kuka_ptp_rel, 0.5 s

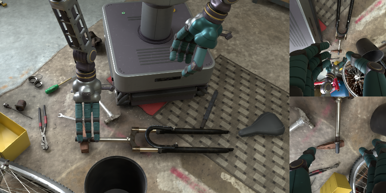R joints 43 97 -8 80 -5 -22 -32, 472 -418 174, 26 -3 -97, 96 -10 26, 165, tips 0 -99 238, 37 130 229, 0 94 241, -37 130 230. L joints 32 80 32 115 70 -37 85, 500 -14 514, 0 -29 -96, 100 -6 2, 59, tips 0 45 232, 37 -41 234, 0 -42 235, -37 -41 234. Torso joints 14. Camera 1372 -420 1402, -62 18 -76, 20 98 7

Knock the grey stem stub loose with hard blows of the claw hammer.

R: PTP_REL {A1 0.05, A2 -0.01, A3 0.01, A4 0.03, A5 -0.04, A6 -0.02, A7 -0.02}
R: GRIP(201.7)
R: SET_thumb({thumb_x 0.0, thumb_y 0.3, thumb_z -1.7})
R: SET_index({index_x 0.0, index_y -8.1, index_z 1.7})
R: SET_middle({middle_x 0.0, middle_y 8.5, middle_z -3.1})
R: SET_ring({ring_x 0.0, ring_y -7.2, ring_z 1.1})
L: GRIP(58.9)
